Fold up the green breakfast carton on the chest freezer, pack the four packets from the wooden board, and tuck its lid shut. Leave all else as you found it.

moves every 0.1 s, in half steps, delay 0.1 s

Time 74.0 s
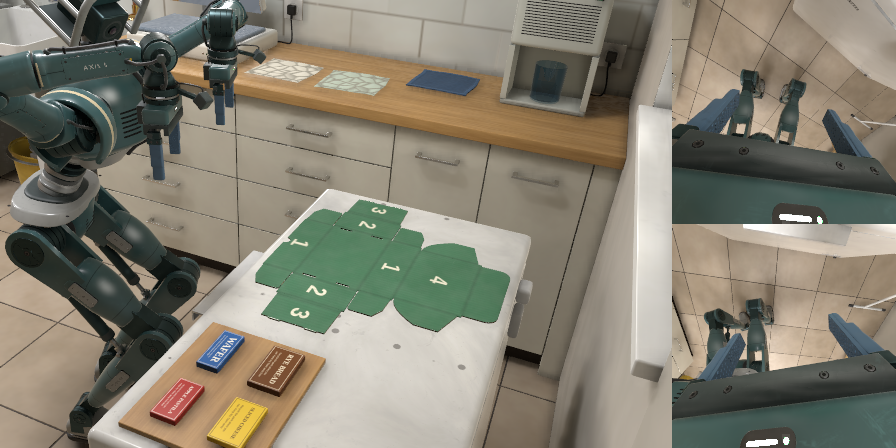C530 R429635535501600500497500400110e358592511 L443642620499600500497500400110e436598694

hold
B502498497
B509493488
B518485477
B526477465
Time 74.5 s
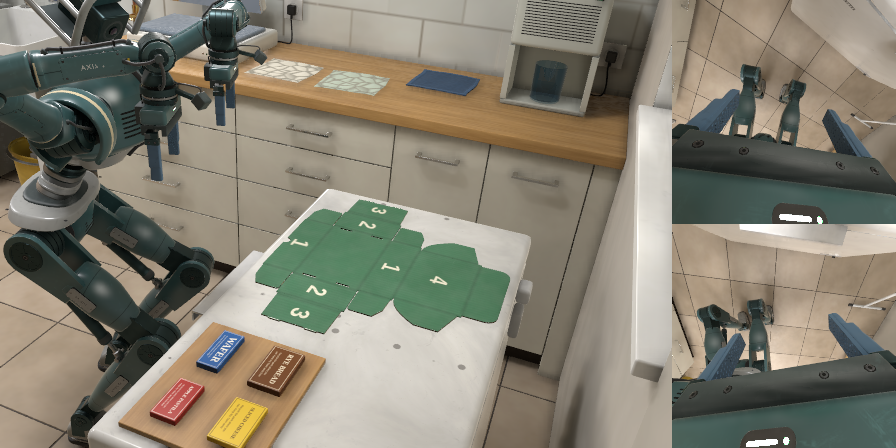C530 R428635532501600500495500400110e358592510 L445641617500600500495500400110e438598692

B533471456
B538467449
B541464445
B541463444
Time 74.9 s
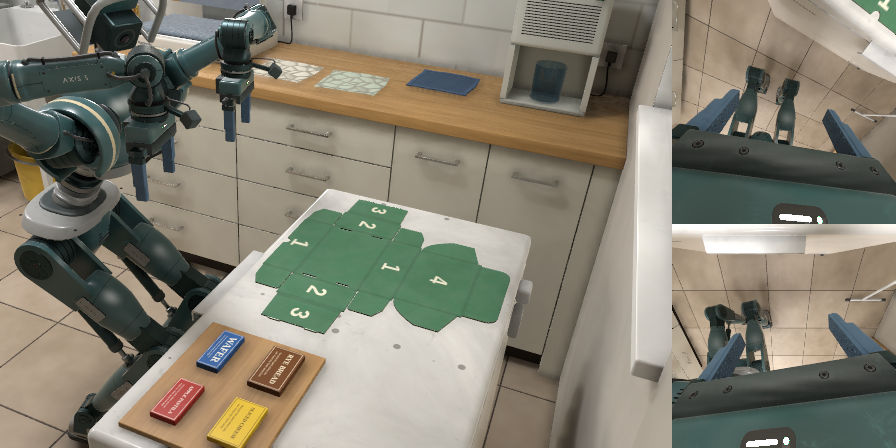C530 R429635510501600500482500402110e356592499 L456642592499600500482500402110e457598670

B540464444
B537467449
B533471455
B527477464
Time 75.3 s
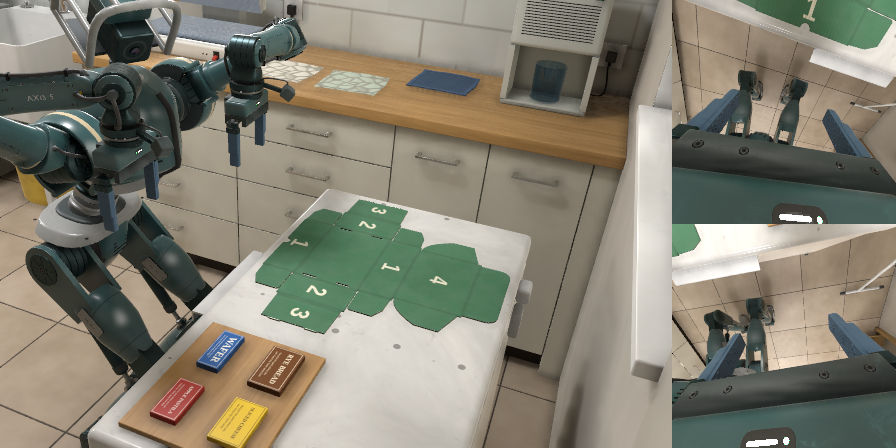C530 R425635484501600500467500406110e350592485 L464642561499600500467500406110e478598637

B519484475
B509492487
hold
hold
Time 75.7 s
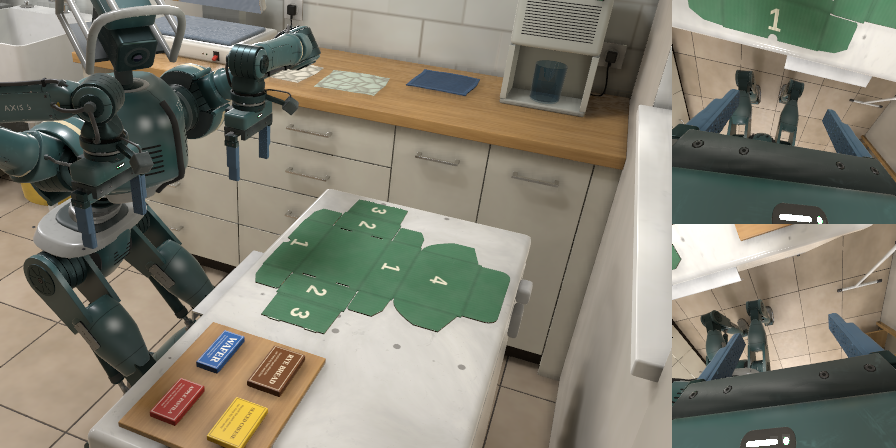C530 R422635474501600500461500408110e347592478 L466642548499600501461500408110e487598620

hold
hold
hold
hold
L526494488489482504500
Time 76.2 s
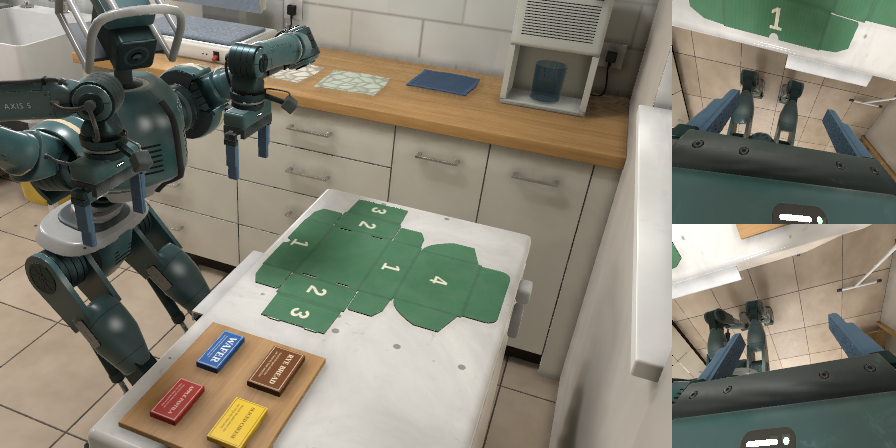C530 R421635474501600500461500408110e347592478 L466642549499600500461500408110e486598620

L557488475475460508500
L598476466459438515500
L629464463447422521500
L648454469440416523500e522528577
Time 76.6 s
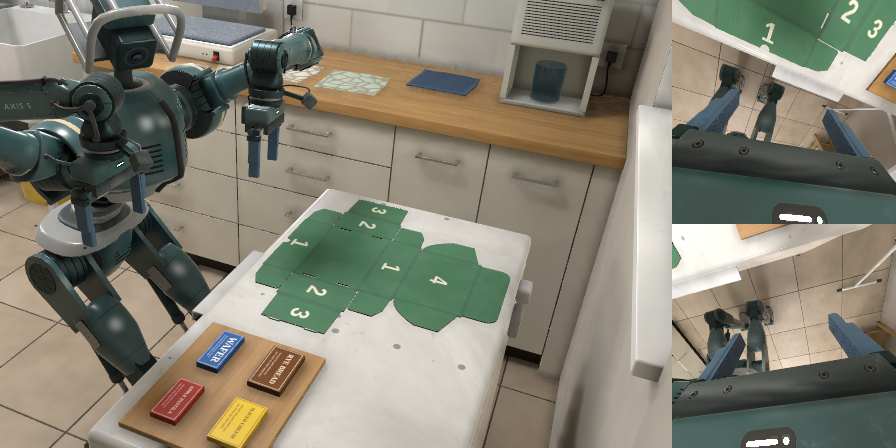C530 R421635474501600500461500408110e347592478 L474640545497599488479488403110e489601626

L653446478438418522500
L653436491438424522500
L652430504437428520500
L651422515434432521500
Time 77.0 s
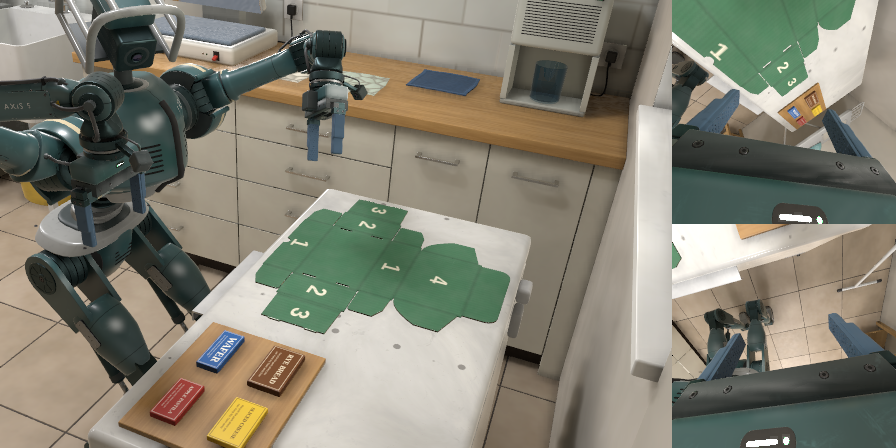C530 R421635474501600500461500408110e347592478 L508628539502582443545448427110e493607641

L643414524433438522500
L634402532426442527500e499524551
L623390536418446531500
L606382541413452537500
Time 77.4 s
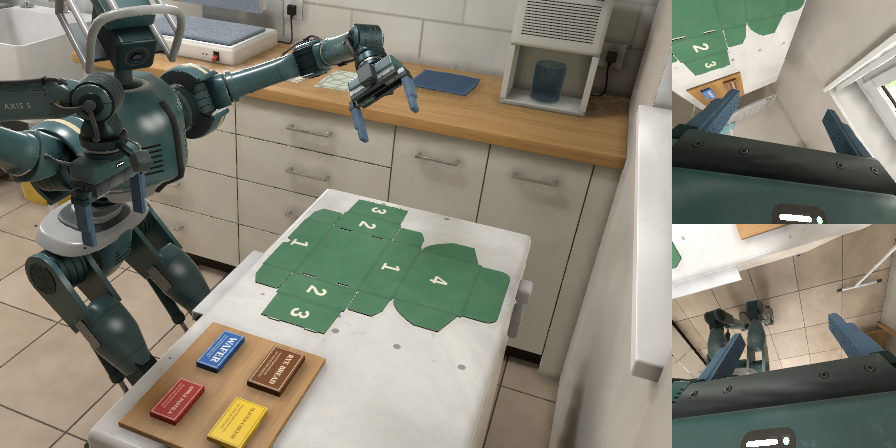C530 R422635474501600500461500408110e347592478 L538611544524549416577438486110e494613652

L591380547410458540500
L576388549414464541500
L565400551419472539500
L550422543432480532500e486470514
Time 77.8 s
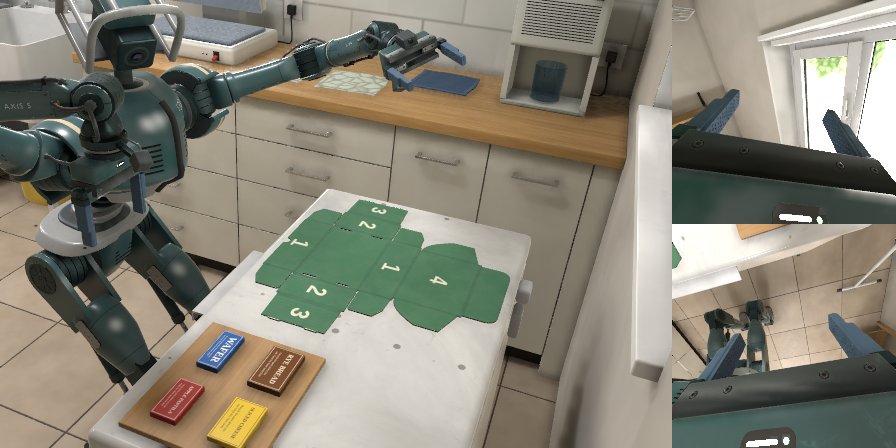C530 R422635474501600500461500408110e347592478 L559587553546503411586472543110e494616658

L533452532453486523500e477448512
L521468522466490519500e468428507
L518474520472492518500e461418497
L519474521473494517500e460422488
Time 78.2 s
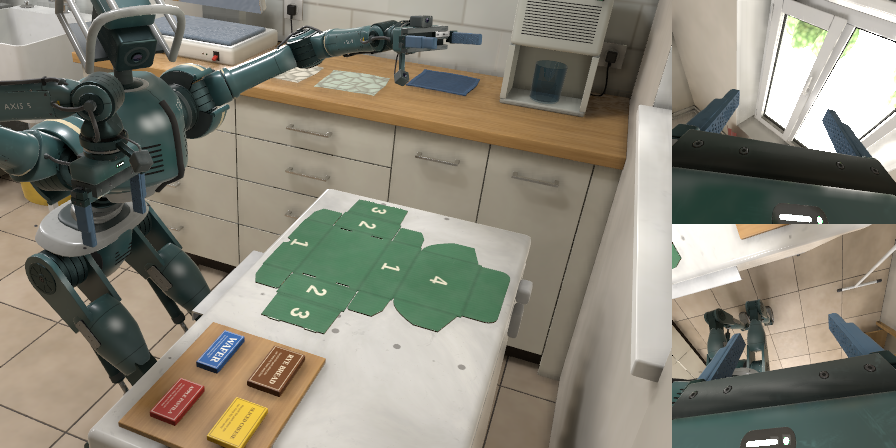C530 R421635474501600500461500408110e347592478 L567575561557481420582508557110e490607661

L524474528472490516500e466438485
L526478529469490519500e474452484
L540476546456486528500e475458480
L552474566440484539500e475460477
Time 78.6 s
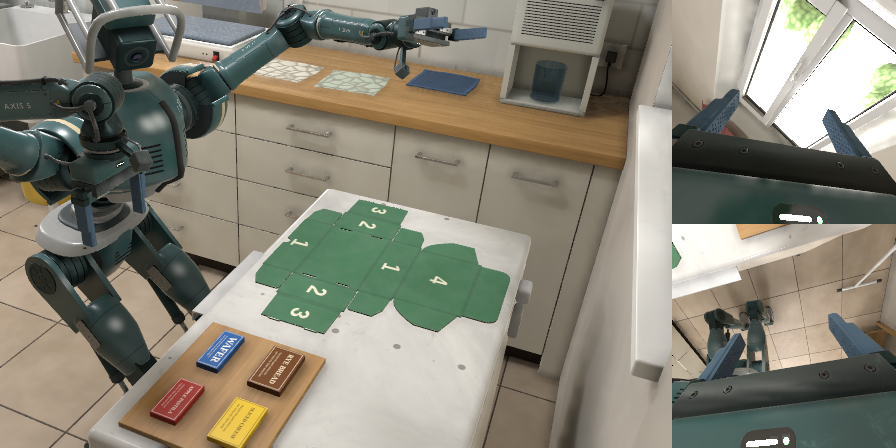C530 R421635474501600500461500408110e347591478 L571570566565473429576530558110e483594658

L560484581427480548500
L562504588419480558500
L561528586414480564500
L558550581414480567500
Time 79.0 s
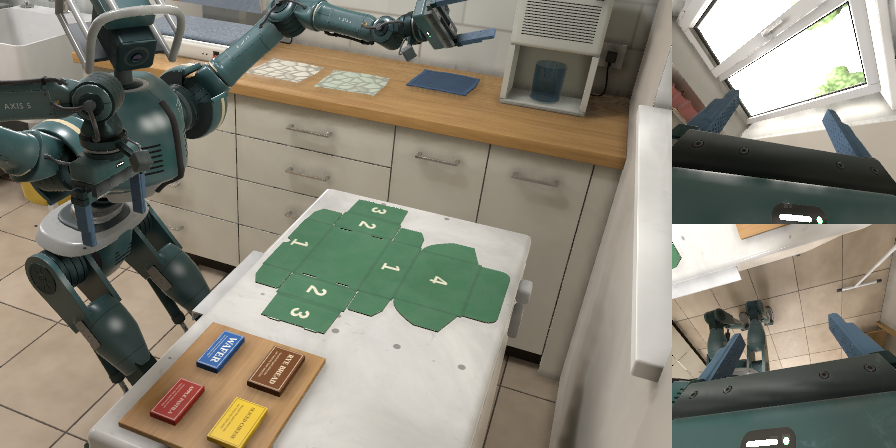C530 R421635474501600500461500408110e347592478 L583567581583468454552576539110e478587654

L545570568417480566500e502500494
L534586554421482567500e518522512
L523602542424480570500e532544524
L506616531426478571500e541560526
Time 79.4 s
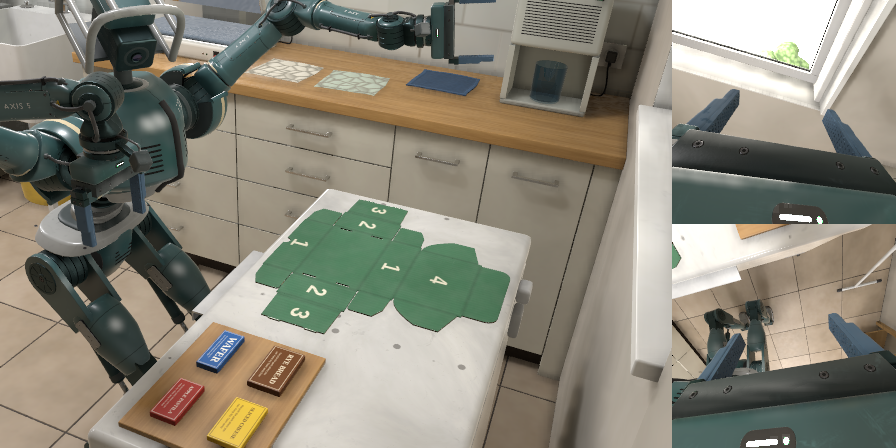C530 R421635474501600500461500408110e347591478 L592579596598492480506599489110e479587653

L488632521428474578500e539562519
L467640509433470582500
L443642497440466585500
L416640483450464589500
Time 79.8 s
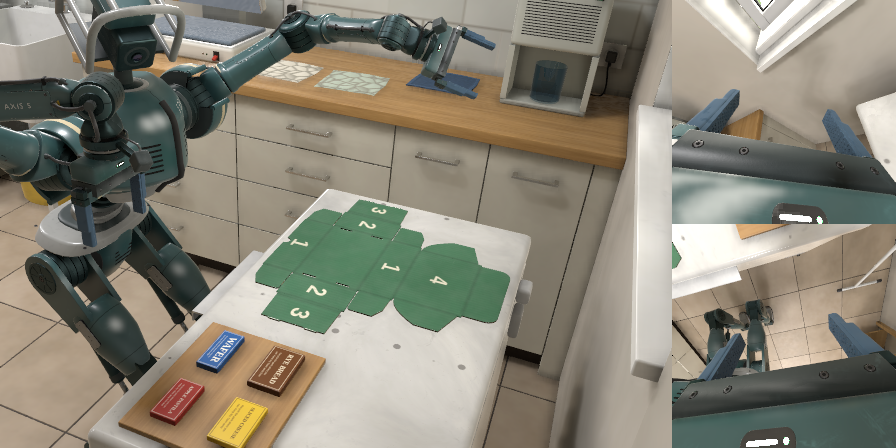C530 R422635474501600500461500408110e347592478 L590606601592539491464571439110e486598657

L392632474461466592500e511510480
L371618464471468592500e512508476
L360596460482472588500e512508473
L356574461493478585500e511510470
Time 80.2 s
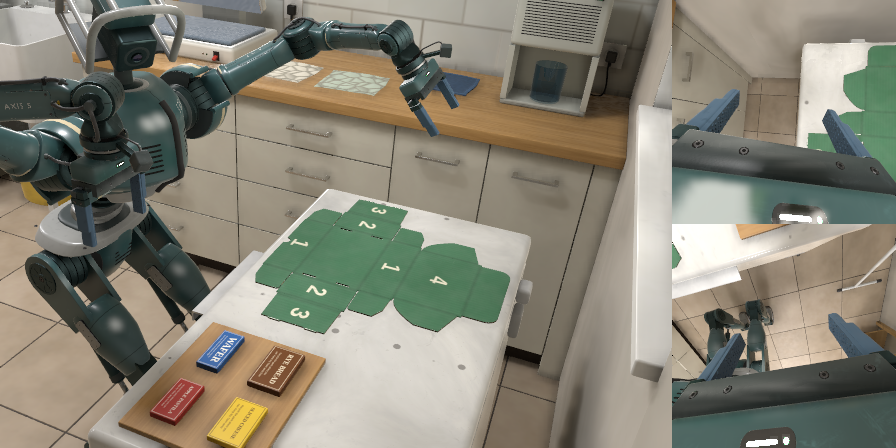C530 R422635474501600500461500408110e347592478 L573630597559580492453526416110e489601654

L369550467500486572500e509504471
L395530476504490555500e505500475
L429516486506494536500e502500481
L468508495503498518500e502500488
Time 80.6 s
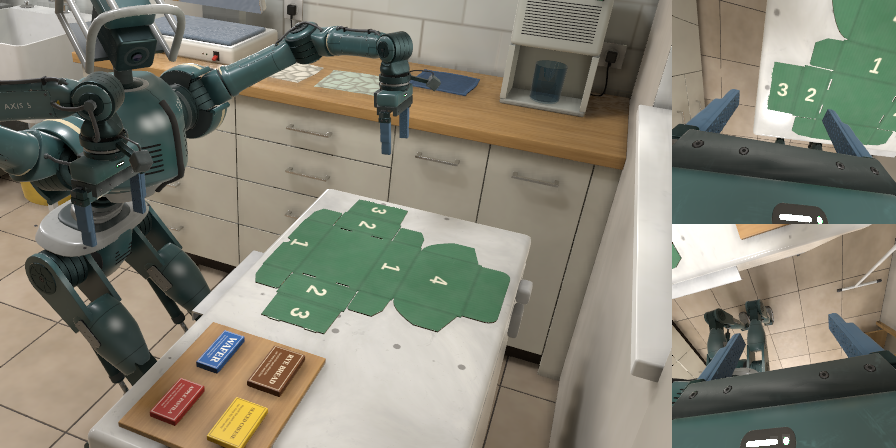C530 R422635474501600500461500408110e347591478 L542644590506600493460496408110e490602649

L493502499e501500496
hold
hold
hold
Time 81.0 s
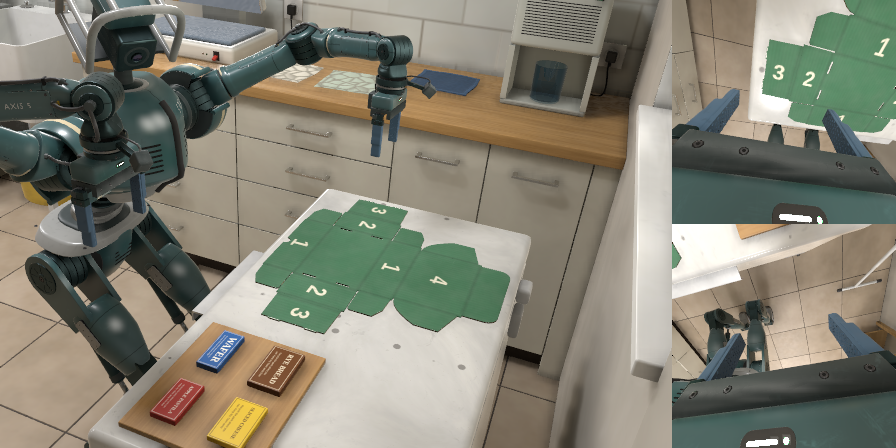C530 R421635474501600500461500408110e347592478 L538645589498600494462494408110e491603648

R500500497501502498500
R499500492503504497500 L500500500
R499502486505506494500
R498504480509508489500
R499506476511510486500
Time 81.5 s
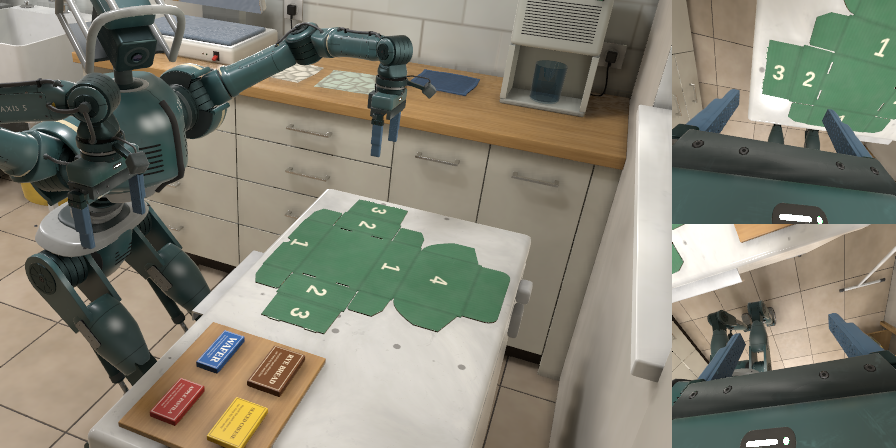C530 R421635473503600502459503409110e346593477 L538645589498600494461494408110e491603648

R500510472513510485500
R503514468515512481500e482556475
R508518465518512481500e483568470
R512524463521512481500e490574468
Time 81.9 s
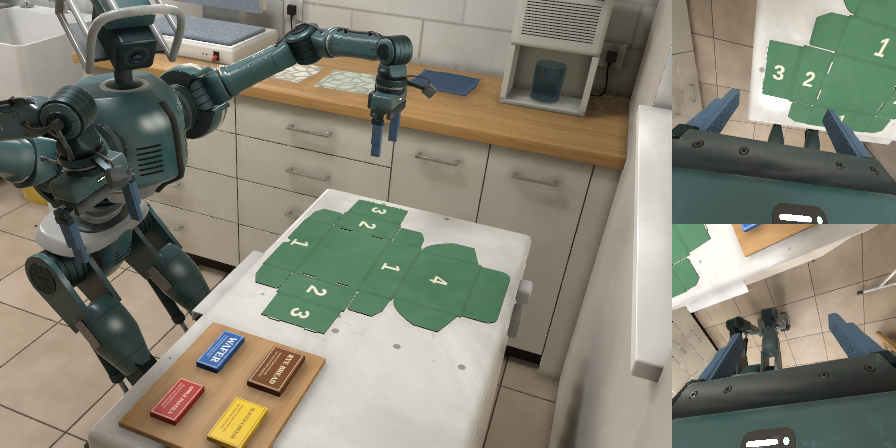C530 R421637467515598510453516413110e342603473 L538645589498600494462494408110e491602648

R520530467522512479500e498580467
R530534470524510481500e510582466
R542538477525506482500e524586465
R555542483524504483500e538588464
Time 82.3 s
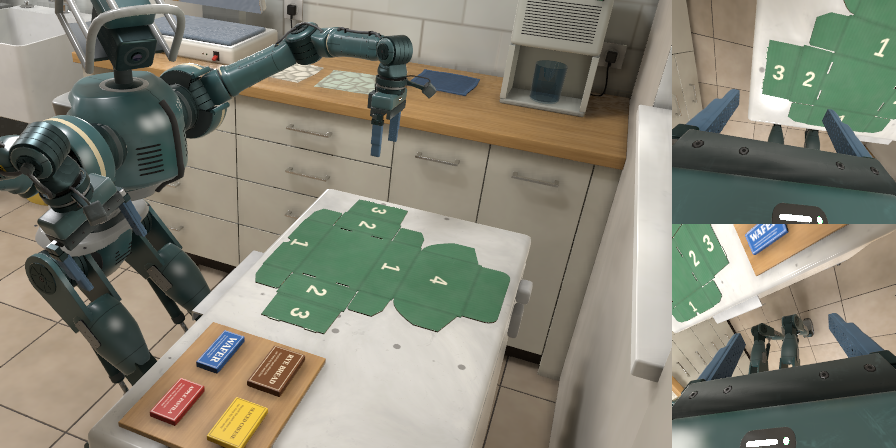C530 R425643460531592524450537422110e341619466 L538645589498600494461494408110e491602648

R569540495524500483500e553582464
R583536506523496488500e571576468
R596534519520492491500e585566469
R607526534515488491500e597548476
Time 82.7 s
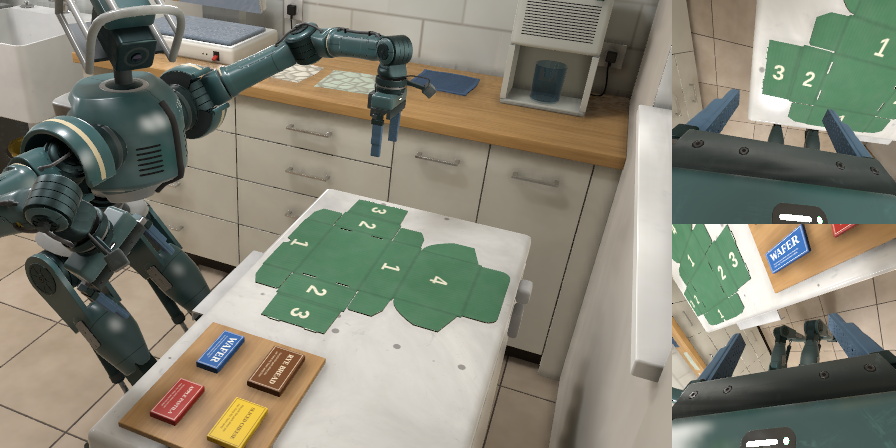C530 R439651458540582540455556430110e352637459 L538645589498600494461494408110e491602648

R614514547509486495500e608532482
R617506560504484498500e618512489
R615498568497482500500e619494497
R610490575493480502500e619480507
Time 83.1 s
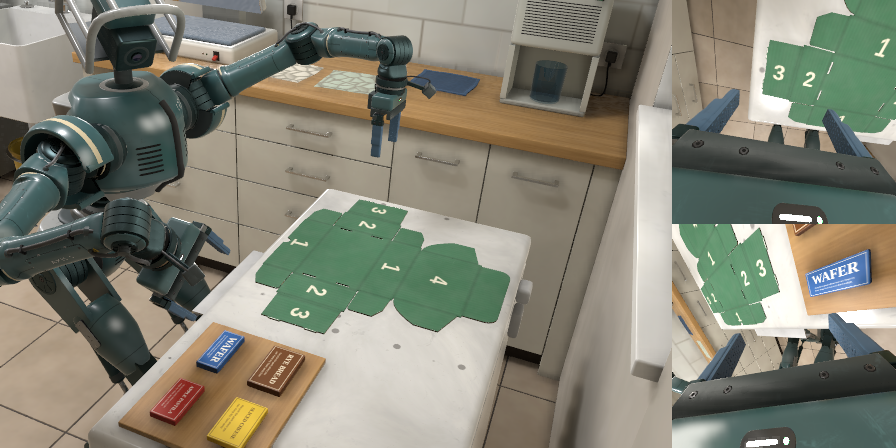C530 R462655467538577551464563431110e375644455 L538645589498600494462494408110e491603648

R600488580488480505500e619466515
R587488577482482509500e607450524 Le501500498
R571490568479486513500e594438531
R555492556477490515500e583434535
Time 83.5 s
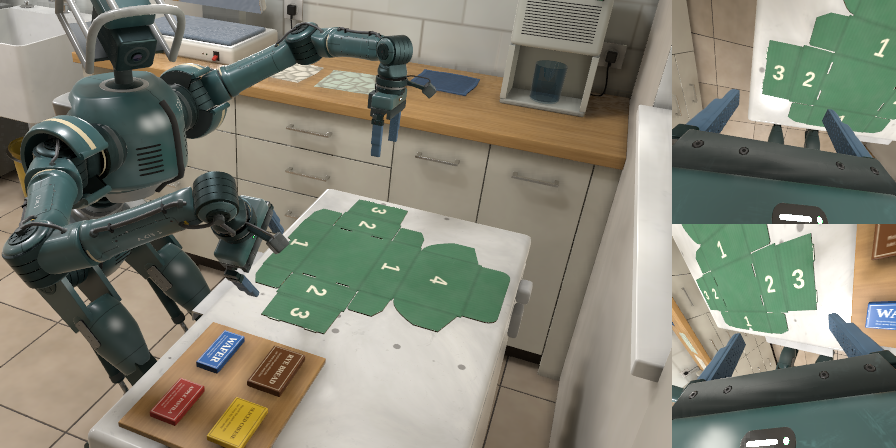C530 R484653483527583549472556422110e400637458 L538645589498600494462494408110e491602648

R542496540476494517500e566438536
R531496525476496517500e552438538
R521494515474500515500e542438537
R516490506476502514500e535442536
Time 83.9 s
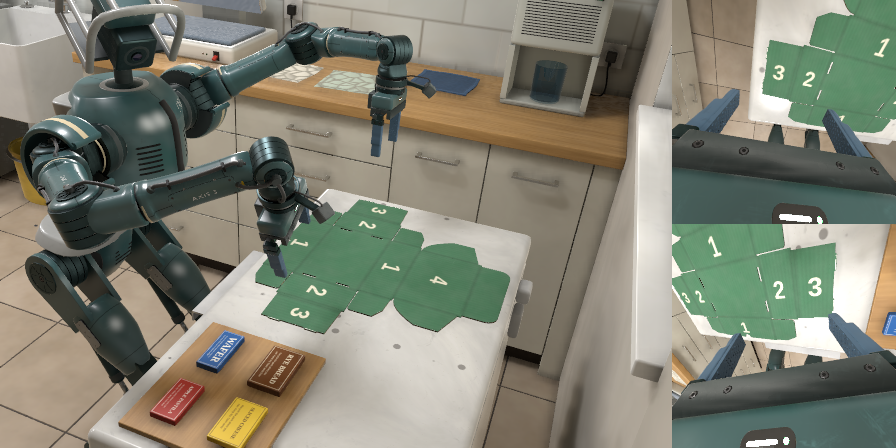C530 R493652492514592535471538412110e415624466 L538645589498600494462494408110e491602648

R514486499477504512500e528448536
R511484493478504511500e520450535
R506484492479506506500e516458528
R505484491482506506500e511466525
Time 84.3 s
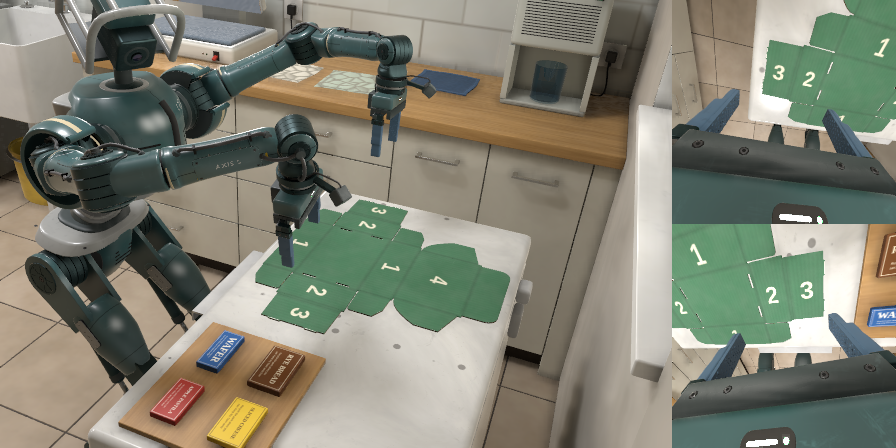C530 R496649493505598519466520408110e421612473 L538645589498600494462494408110e491602648

R505484491485504506500e509472523
R504486493487504503500e508476519
R502490494492504501500e503484513
R501494496494502501500
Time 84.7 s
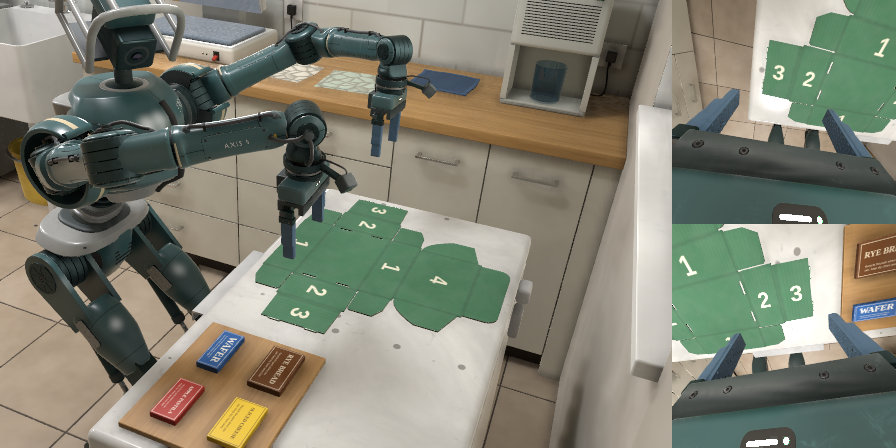C530 R497646491503600508463508408110e423606478 L538645589498600494462494408110e491602648

hold
hold
hold
R498530496500500500494 L500530500500500500494
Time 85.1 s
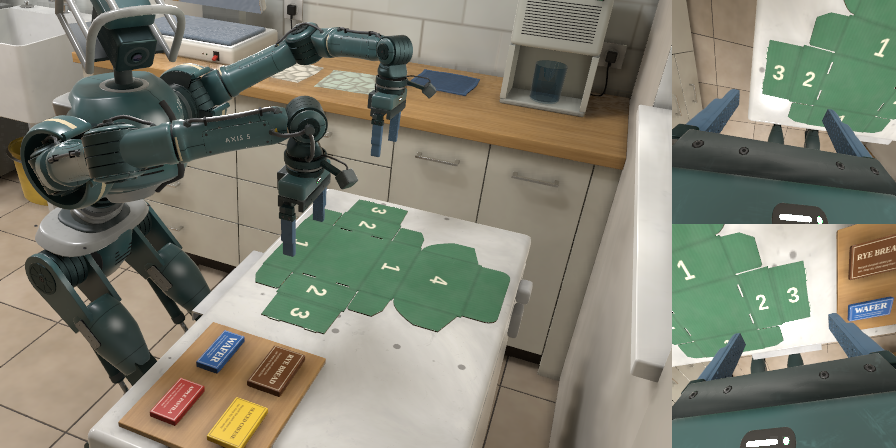C530 R497645491502600505462505408110e423605479 L538645589498600494462494408110e491603648

R498560493500500500484 L502562501500500500484
R496588489502500501500 L505592504
R495598488502500501490e492538475 L505602504500500500490e513536519
R494604485e491538477 L502608504e511536515
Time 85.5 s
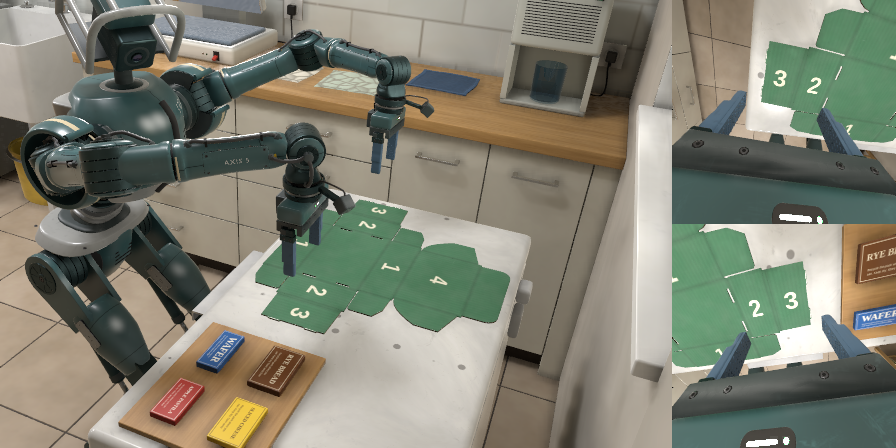C530 R497658489502600505462506408090e422610475 L539659589498600495461494408090e492607650

R496600486501500498495e494538479 L502604504500500500495e512536510
R496582489 L503586503
R496562492 L503564503
R498544496 L500546500
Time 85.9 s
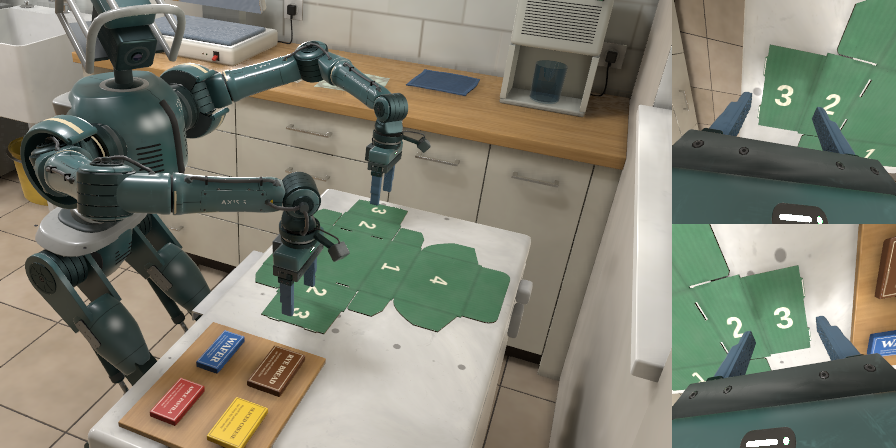C530 R496677486502600506462506408080e421617471 L539678590497600495462494408080e495615653

R500536500 L500536500
R500526500 L500526500
R500520500 L500520500
R500512500 L500512500
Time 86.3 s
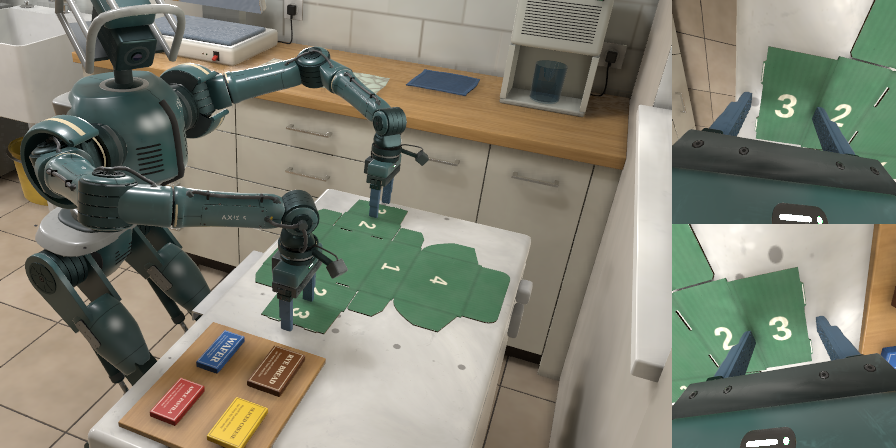C530 R496684486502600506461506408080e421621470 L539686590498600495462494408080e496618653

R500512500 L500512500
hold
R500512500
hold
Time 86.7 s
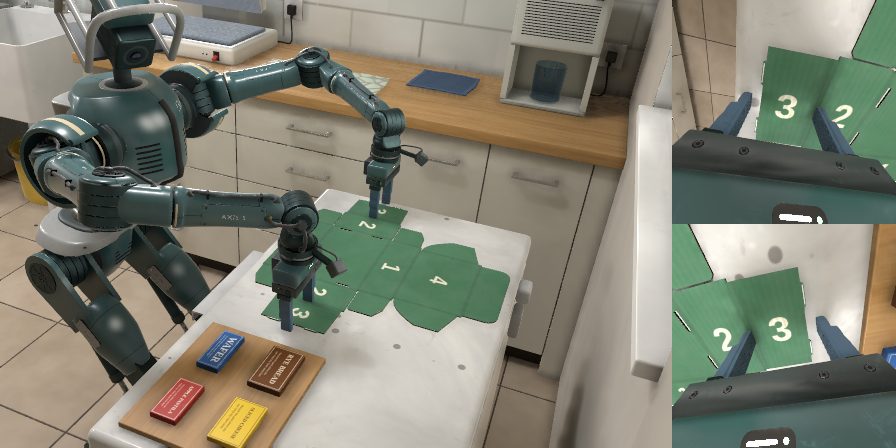C530 R496684486503600505461505408080e421622470 L539686590498600495461495408080e496619653

hold
R505508509 L496508492
R509506518 L493504484
R511504522 L491502480
R509504520 L490502481
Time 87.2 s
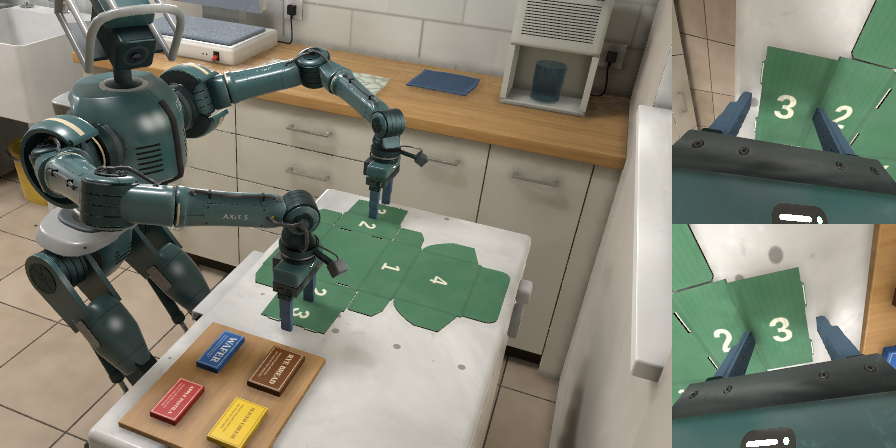C530 R496684486502600504461504408081e422621471 L539686590499600496462496408081e496619652

R500502516 L489500491
R490498515 L483498499
R473498520e480488489 L471496507e492486522
R462496524 L457494511
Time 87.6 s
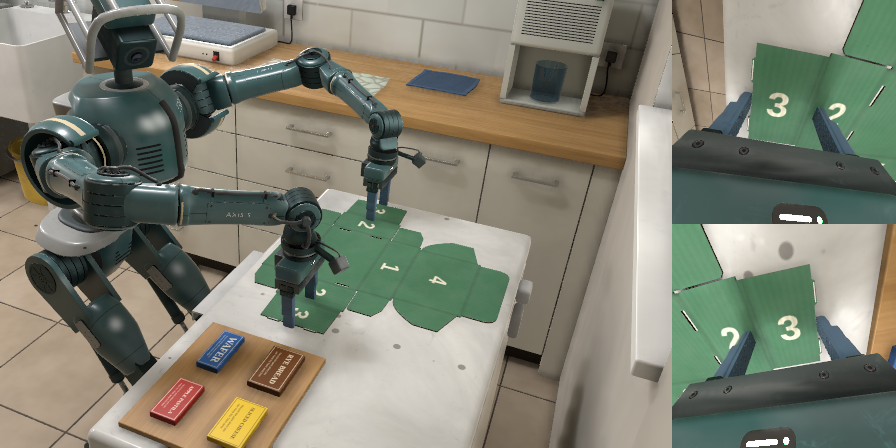C530 R496684489502600504461504408081e422621471 L537686588498600496462495408081e496618652

R458494525 L453492513
R460490524 L454492512
R465486523 L461488509
R475480521 L468480505
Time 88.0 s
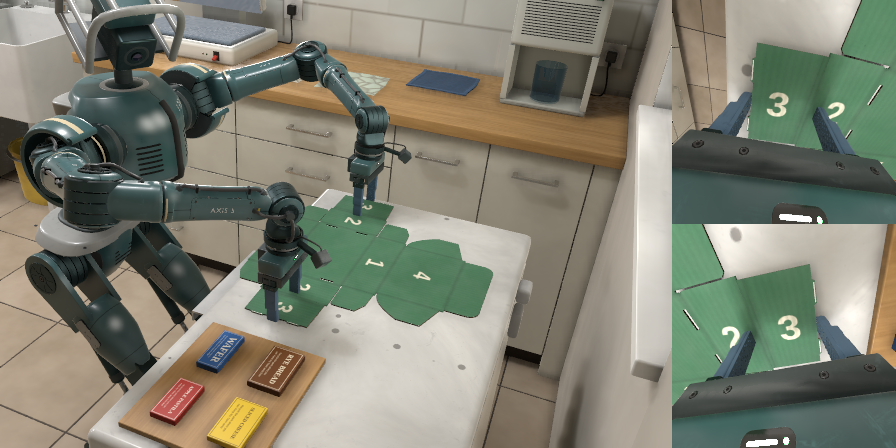C530 R488684492502600505461505408081e416619467 L528685591498600495462495408081e494616659

R486474520 L477474497
R498468519 L483470489
R503466521 L488466480
R508466525 L489466475
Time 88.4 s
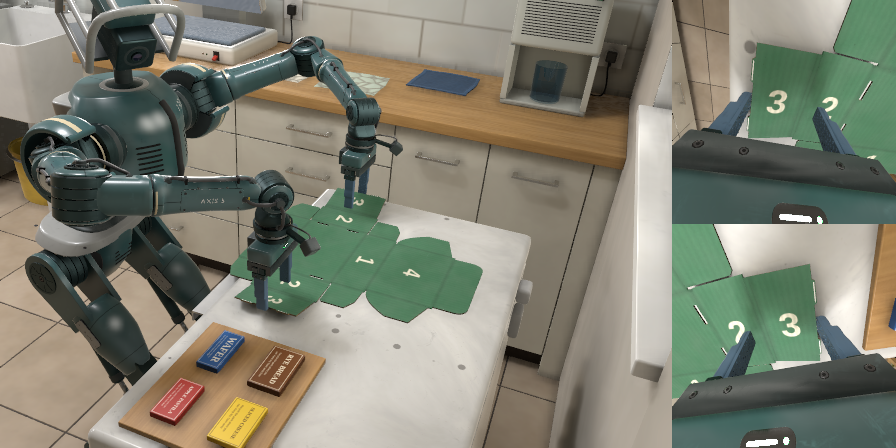C530 R484679495502600504461505408081e413617467 L524680592498600496462495408081e492614662

R510468529 L487468471
R513472531 L487472469e498480480
R513478534e517484517 L485478467
R515484536 L485484467
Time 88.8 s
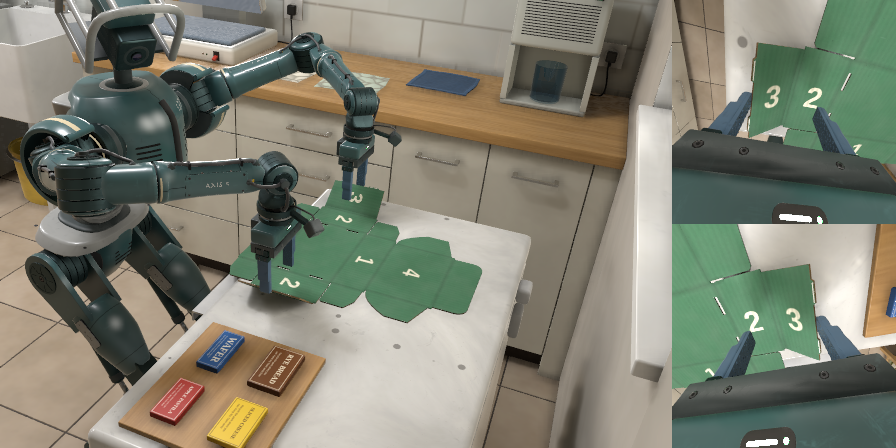C530 R486672499502600504461504408081e415614469 L522673588499600496462496408081e492610659

R513490534 L485490467
R511496530 L487496471
R509502520 L490502481
R505506512 L495506491
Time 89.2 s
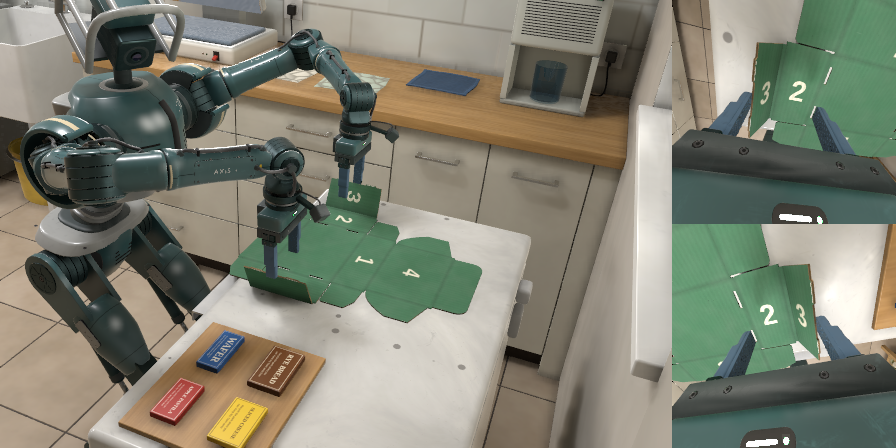C530 R488668504502600504461504408081e418611472 L520669583499600496462496408081e492608654

hold
hold
hold
R508504481 L520504511
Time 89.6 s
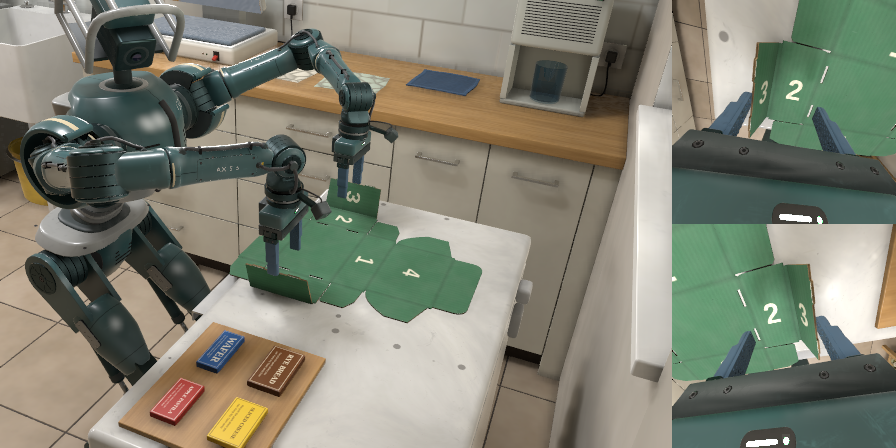C530 R488668505502600504461505408081e419611472 L520669582499600496461496408081e492608654

R520500460 L541500516
R562498466 L568496483
R600500489e577508558 L578498437
R612522509e593518576 L574520416
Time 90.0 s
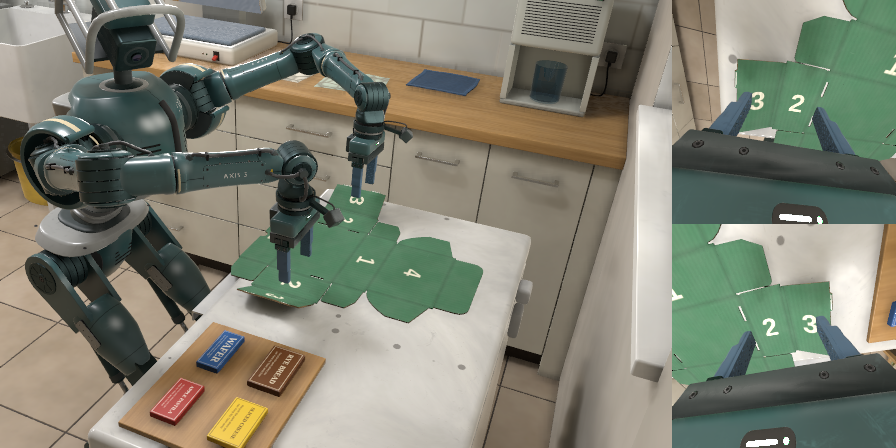C530 R496667499502600506461506408080e421613473 L529668581498600495462494408080e493610652

R600542517e587538574 L559542419
R563554515e556538549 L535554446
R528558507e526532519 L514558473
R506550502 L504550493
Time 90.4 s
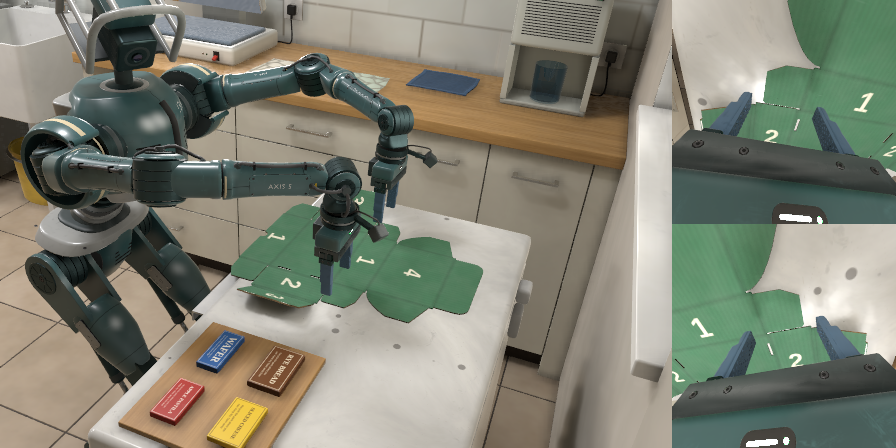C530 R513676502502600506461506408080e438619487 L540677567497600495462494408080e497616631

R502538501 L500538497
R500526500 L500528500
R500520500 L502520501
R499514502 L500514500
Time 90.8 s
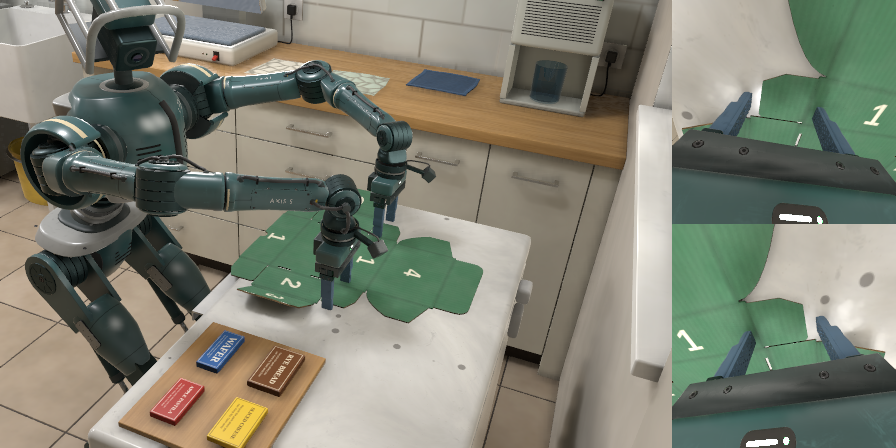C530 R514683502502600506462506408080e439623487 L540684567497600495462494408080e498621630

R500510500 L500510500
hold
hold
R507508511 L498506490e498494490
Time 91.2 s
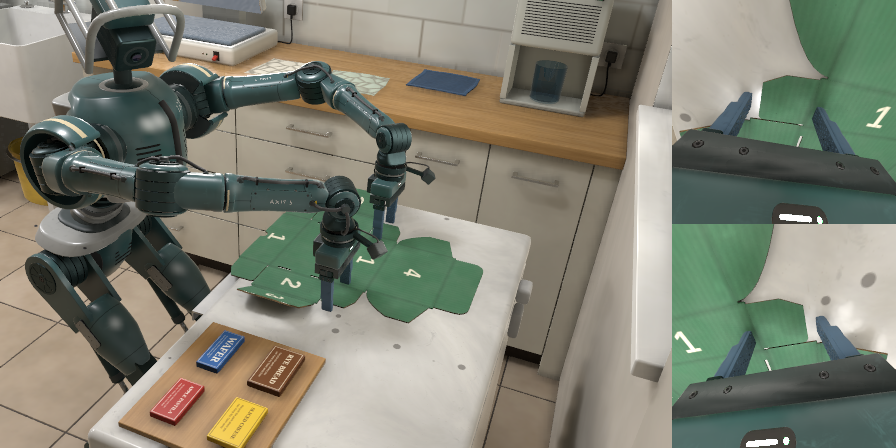C530 R514684502503600505462506408080e439624487 L540686567498600495462494408080e498621630

R512506517502498501500 L496504483e499498486
R513504521 L495504478e499502486
R510504519 L497502485
R507502514 L496500489
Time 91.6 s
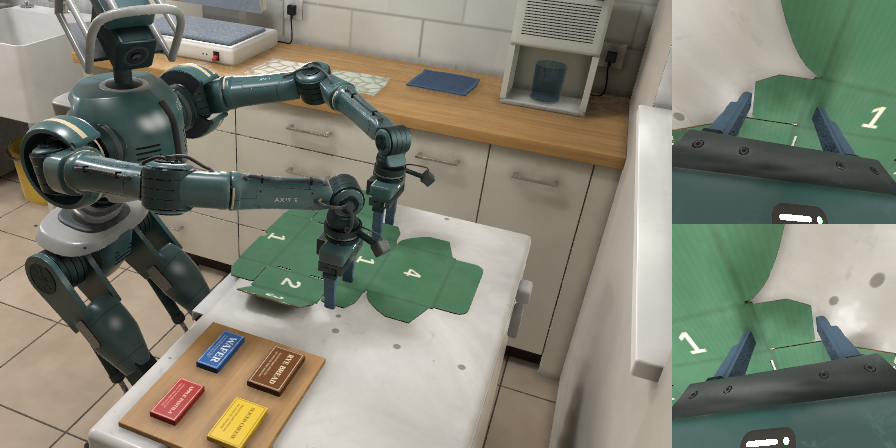C530 R515684504501600504462505408081e440624489 L539686564498600496462495408081e497621628

R505498507 L498496493
R505494507 L498494493497500500500
R504490508 L498490493
R502484510 L497484495
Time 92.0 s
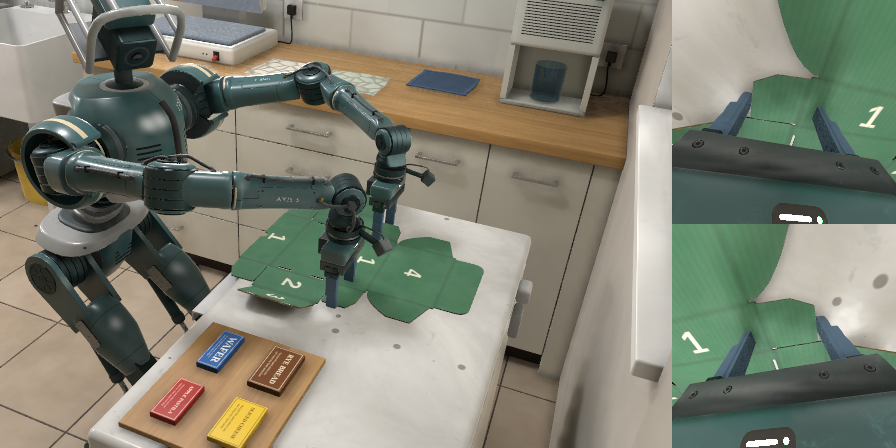C530 R516684504501600505462505408081e441624490 L539685564498600495462495408081e497621628

R502478510 L496478492
R505474512 L493474489
R506470515 L493470486
R506470521 L491470482
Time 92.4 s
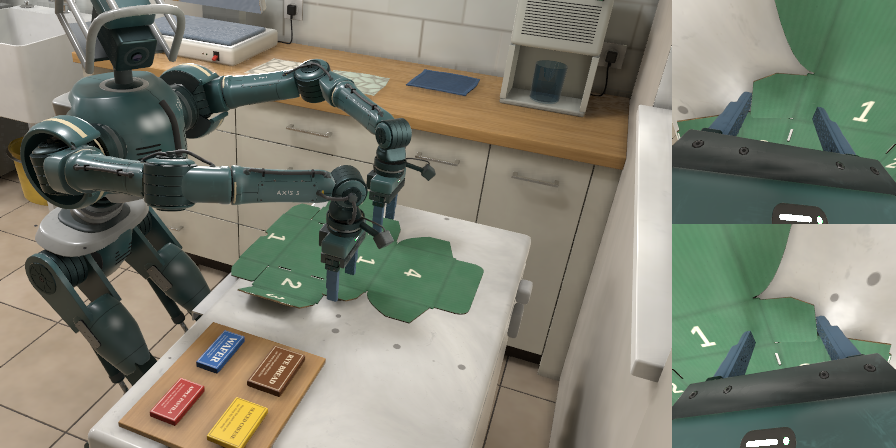C530 R516680505501600505462505408081e441622490 L539681563498600495462495408081e497619627

R506472521504500498500 L492472481
R502478510511500496500 L498478493491500505500
R496490492519500492500 L504488508481500508500
R492516478525500489500 L509516523475500511500
